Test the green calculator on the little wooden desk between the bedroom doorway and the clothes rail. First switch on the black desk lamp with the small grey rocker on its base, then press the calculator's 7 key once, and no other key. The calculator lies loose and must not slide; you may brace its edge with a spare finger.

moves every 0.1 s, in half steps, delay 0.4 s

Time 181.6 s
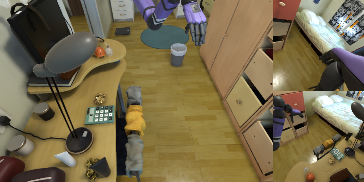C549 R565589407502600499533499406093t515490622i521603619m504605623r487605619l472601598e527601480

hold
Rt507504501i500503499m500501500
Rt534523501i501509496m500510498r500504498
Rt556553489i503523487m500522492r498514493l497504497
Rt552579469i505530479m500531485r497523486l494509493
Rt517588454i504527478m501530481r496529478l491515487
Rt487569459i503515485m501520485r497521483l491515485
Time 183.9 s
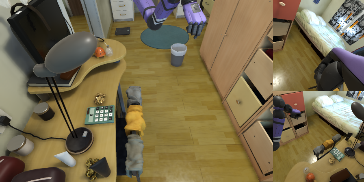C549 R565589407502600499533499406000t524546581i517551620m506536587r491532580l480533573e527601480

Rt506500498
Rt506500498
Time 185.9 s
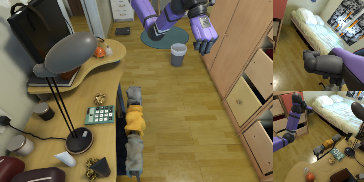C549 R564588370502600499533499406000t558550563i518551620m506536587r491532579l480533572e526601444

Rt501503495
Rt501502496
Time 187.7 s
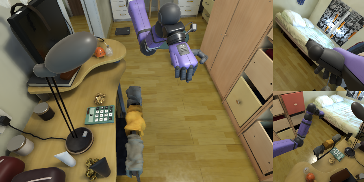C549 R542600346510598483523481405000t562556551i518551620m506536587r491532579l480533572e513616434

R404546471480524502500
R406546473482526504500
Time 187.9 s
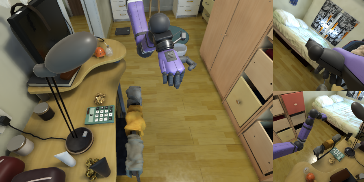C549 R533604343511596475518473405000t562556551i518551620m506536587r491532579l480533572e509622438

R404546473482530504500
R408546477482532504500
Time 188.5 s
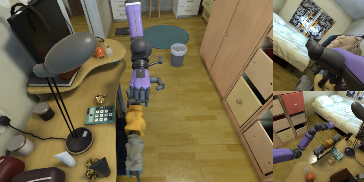C549 R503618334500589454494454412000t562556551i518551620m506536587r491532579l480533572e500633449

R412542485488536510500
R412542489488536510500
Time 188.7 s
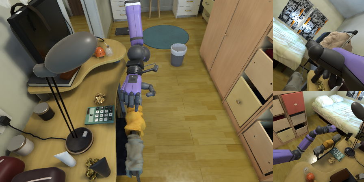C549 R493622331493586449485449416000t562556551i518551620m506536587r491532579l480533572e499635451

R412540489488536510500
R410540491486534510500
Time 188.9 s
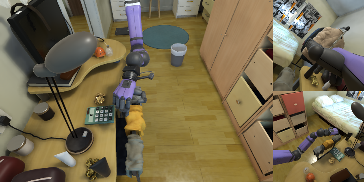C549 R483627330484583447476445420000t562556551i518551620m506536587r491532579l480533572e498635452

R408540493486532512500
R408538495486528512500
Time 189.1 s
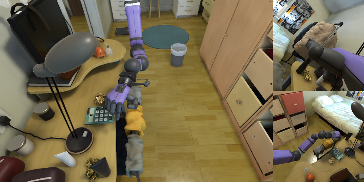C549 R473631328474580446468440426000t562556551i518551620m506536587r491532579l480533572e498635452

R414534495486524510500
R430530499488518508500
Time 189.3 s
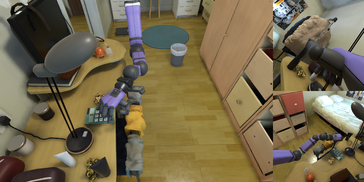C549 R464635327465577447461436433000t562556551i518551620m506536587r491532579l480533572e497634451

R452520499490512504500
R474512500494506502500
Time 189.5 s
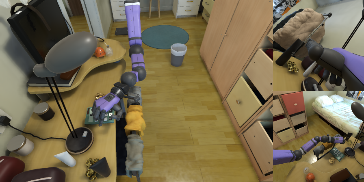C549 R454640327456573448457432441000t562556551i518551620m506536587r491532579l480533572e496633449

hold
hold
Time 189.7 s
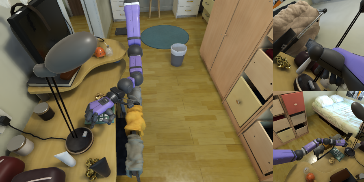C549 R444643327448568449455427449000t562556551i518551620m506536587r491532579l480533572e494631447

hold
R494506488
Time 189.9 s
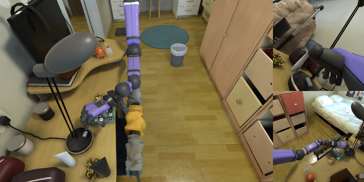C549 R439645327445565449454424454000t562556551i518551620m506536587r491532579l480533572e492630445

R488514478
R488522476
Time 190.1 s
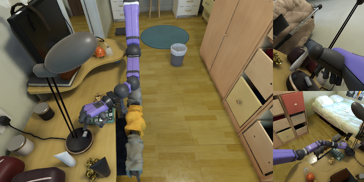C549 R437646327444565448454424455000t562556551i518551620m506536587r491532579l480533572e492630444

R494528484
R498526494
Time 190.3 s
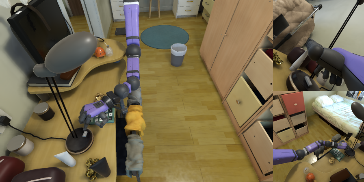C549 R437646326444565448454424455000t562556551i518551620m506536587r491532579l480533572e492630444

R498518498
R500516500
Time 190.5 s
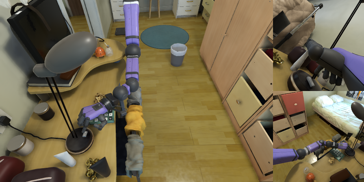C549 R436648324444565448454424455000t562556551i518551620m506536587r491532579l480533572e491628442

R500514500
R500512502
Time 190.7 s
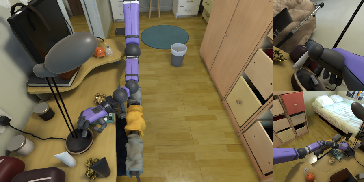C549 R435651322444565448454424455000t562556551i518551620m506536587r491532579l480533572e491626440

hold
hold
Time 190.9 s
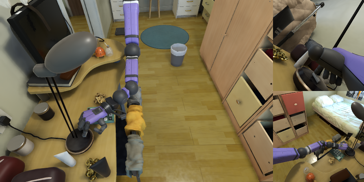C549 R435652322444565448454424455000t562556551i517551620m506536587r491532579l480533572e491625439

R500492502
R502480506
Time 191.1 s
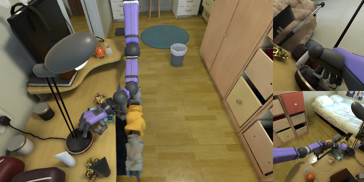C549 R435653322444564448454424455000t562556551i517552620m506536587r491532579l480533572e491624438

R508470518500502498500
R518466534502506496500
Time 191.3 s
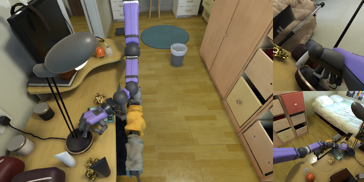C549 R435653322444564448454424455000t562556551i517553620m506536587r491532579l480533572e491624438

R527476554504514492500
R529490570506522488500
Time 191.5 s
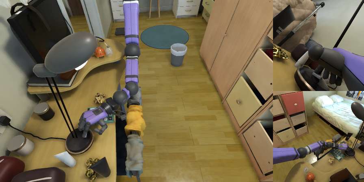C549 R435652322444565448454424455000t562556551i517551620m506536587r491532579l480533572e491625439

R529508576506526484500
R523518572506526484500
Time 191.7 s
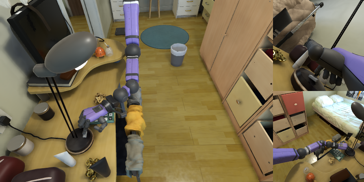C549 R436649325444565449452424455000t562556551i518551620m506536587r491532579l480533572e491627441

R515524558504520490500
R507524540502512494500
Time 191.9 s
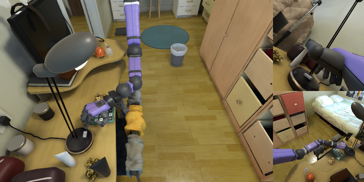C549 R439647331443568453448427457000t562556551i518551620m506536587r491532579l480533572e494630444

R502516520502506496500
R500506506
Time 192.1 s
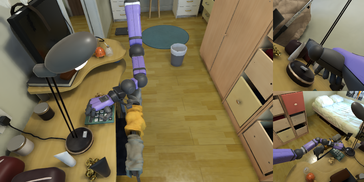C549 R442648339444572460439431461000t562556551i518551620m506536587r491532579l480533572e497631447

hold
hold
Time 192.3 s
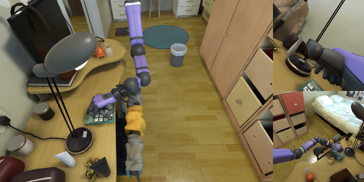C549 R444651345444574464435433464000t562556551i518551620m506536587r491532579l480533572e499632448

hold
hold
